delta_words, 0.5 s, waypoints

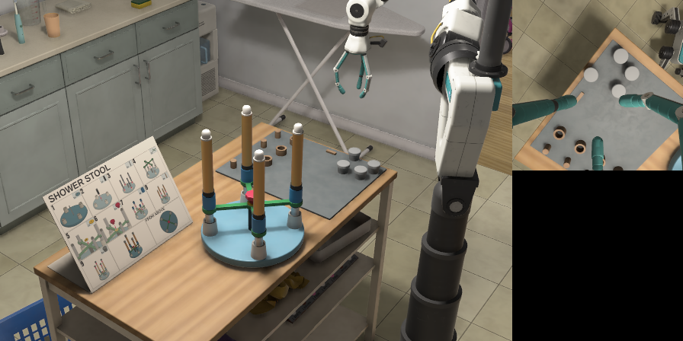R 333 1094 2221, 0 100 0, -48 0 -88, 62, tips 0 -37 200, 32 19 200, -32 19 200. Base. Camera 1383, 0 54 84, 100 0 0

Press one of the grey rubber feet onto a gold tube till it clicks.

R left 15 down 104 near 37 ccw 36 close 1t500500500i501500501m500500500 B500500500
